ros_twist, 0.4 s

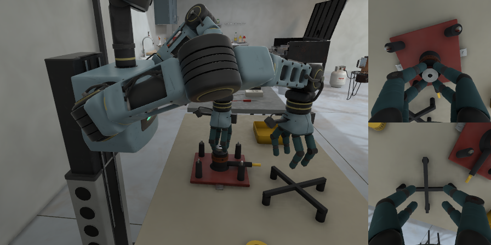R 535 -99 135, 0 0 -100, -41 91 0, 51, tips 19 -33 131, 19 33 131, -19 33 131, -19 -33 131. L 347 23 93, 0 0 -100, 26 97 0, 11, tips 19 14 130, 19 -13 130, -19 -12 130, -19 13 130. Base. Camera 328 -699 474, -13 92 -38, 99 13 -2

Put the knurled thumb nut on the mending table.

right_twist: {linear: {x: 0.000, y: 0.000, z: 0.000}, angular: {x: 0.00, y: 0.00, z: 0.00}}
right_gripper: {position: 0.051}
right_thumb: {thumb_x: 0.000, thumb_y: 0.000, thumb_z: 0.000}
right_index: {index_x: 0.000, index_y: 0.000, index_z: 0.000}
right_middle: {middle_x: 0.000, middle_y: 0.000, middle_z: 0.000}
right_ring: {ring_x: 0.000, ring_y: 0.000, ring_z: 0.000}
left_twist: {linear: {x: 0.001, y: 0.001, z: 0.000}, angular: {x: 0.00, y: 0.00, z: -1.67}}
left_gripper: {position: 0.026}
left_thumb: {thumb_x: 0.000, thumb_y: 0.005, thumb_z: 0.001}
left_index: {index_x: 0.000, index_y: -0.007, index_z: 0.001}
left_middle: {middle_x: 0.000, middle_y: -0.008, middle_z: 0.000}
left_ring: {ring_x: 0.000, ring_y: 0.004, ring_z: 0.000}
cmd_vel: {linear: {x: 0.000, y: 0.000}, angular: {z: 0.000}}
